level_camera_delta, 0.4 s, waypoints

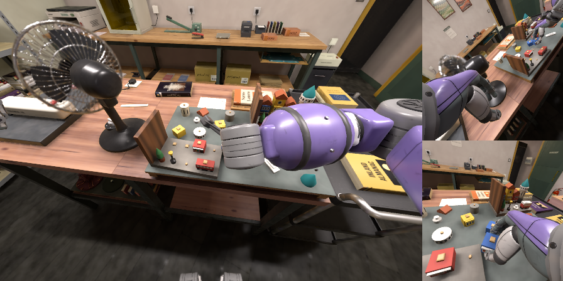R 62 360 294, -28 91 29, 71 0 71, 30, tips 15 24 124, 23 69 125, 6 69 125, -10 40 61. L -431 182 189, 0 100 0, -49 0 -87, 29, tips 15 -24 124, 24 -68 125, 6 -70 125, -10 -40 66. Base. Head 0 49. Camera 465, 0 75 66, 100 0 0

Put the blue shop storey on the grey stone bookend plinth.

R420470520499473500485t503528490i498483495m500485494r500501496 L500501501500500500501t500501500i500500500m500499500r500500500 B500499500
